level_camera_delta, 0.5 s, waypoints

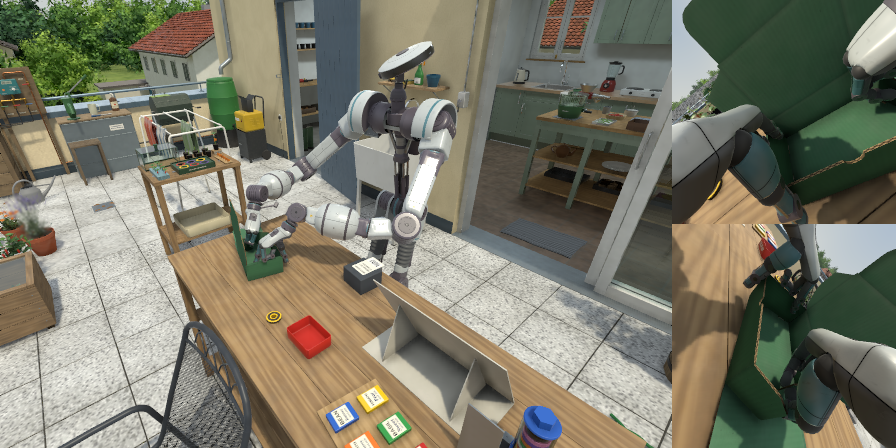R -427 902 1414, -26 96 -5, 3 -5 -100, 0, tips 16 44 132, 29 61 135, 9 56 78. L -302 879 1238, -9 99 -10, 86 13 49, 82, tips 21 14 152, 27 -125 155, 9 -51 85. Base. Camera 934, -1 49 87, 100 2 0

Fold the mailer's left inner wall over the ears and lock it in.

R497505498501500499500t511517492i503487490m500499501 L500536498504499493502t501496501i491488494m498495513 B500500500
